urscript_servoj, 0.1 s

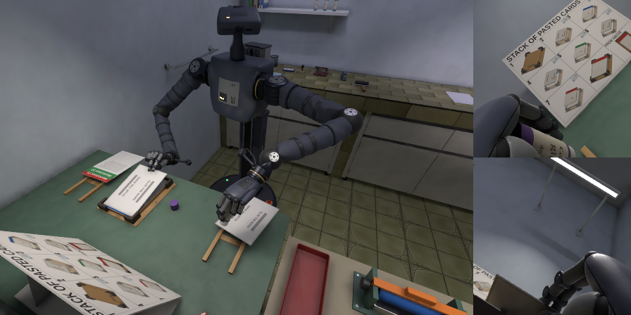R joints 38 35 -84 90 -103 -66 141, 565 -61 883, 91 41 -6, 3 7 100, 0, tips 15 40 124, 24 53 125, 6 51 125, -10 43 56, -22 42 51. L joints 79 81 -91 111 35 -27 57, 590 370 944, 43 -6 -90, -89 12 -44, 23, tips 15 -28 124, 24 -65 125, 6 -66 125, -10 -43 56, -22 -42 51. Torso joints 646. Base. Camera 922 656 1506, -63 -48 -61, -61 80 1
servoj([0.6580, 0.6182, -1.4612, 1.5661, -1.7944, -1.1498, 2.4579]) # right
rq_move(255) # right
set_thumb([0.015, 0.040, 0.124]) # right
set_index([0.024, 0.053, 0.125]) # right
set_middle([0.006, 0.051, 0.125]) # right
set_ring([-0.010, 0.043, 0.056]) # right
set_little([-0.022, 0.042, 0.051]) # right
servoj([1.3860, 1.4071, -1.5966, 1.9342, 0.6048, -0.4744, 0.9954]) # left
rq_move(195) # left
set_thumb([0.015, -0.028, 0.124]) # left
set_index([0.024, -0.065, 0.125]) # left
set_middle([0.006, -0.066, 0.125]) # left
set_ring([-0.010, -0.043, 0.056]) # left
set_little([-0.022, -0.042, 0.051]) # left
set_torso([0.646])
set_base([0.000, 0.000, 0.0000])

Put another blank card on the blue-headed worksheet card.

servoj([0.6537, 0.6289, -1.4560, 1.5874, -1.7538, -1.1102, 2.4415]) # right
rq_move(254) # right
set_thumb([0.014, 0.056, 0.118]) # right
set_index([0.022, 0.045, 0.122]) # right
set_middle([0.005, 0.041, 0.119]) # right
set_ring([-0.010, 0.044, 0.055]) # right
set_little([-0.021, 0.041, 0.052]) # right
rq_move(234) # left
set_thumb([0.016, -0.043, 0.120]) # left
set_index([0.023, -0.059, 0.123]) # left
set_middle([0.006, -0.060, 0.123]) # left
set_little([-0.021, -0.041, 0.051]) # left
